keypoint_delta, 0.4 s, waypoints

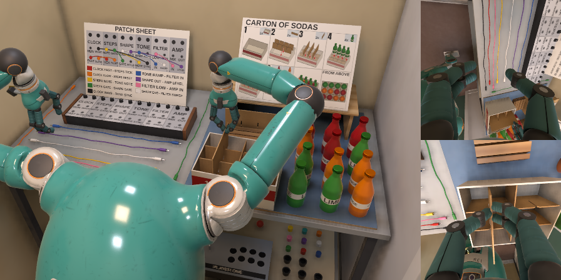R 35 775 1021, 6 100 -3, 96 -7 -28, 0, tips 0 -6 145, 12 8 146, -12 8 146. L -489 677 945, 9 96 27, 27 -28 92, 49, tips 0 34 145, 12 -32 147, -12 -33 146. Base. Camera 955, -1 63 78, 100 2 0

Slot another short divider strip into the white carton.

R500525499500500502500500502t500523486i500482490m500482491 L501500499497501496500499504t500499500i500500500m500500500 B500500500
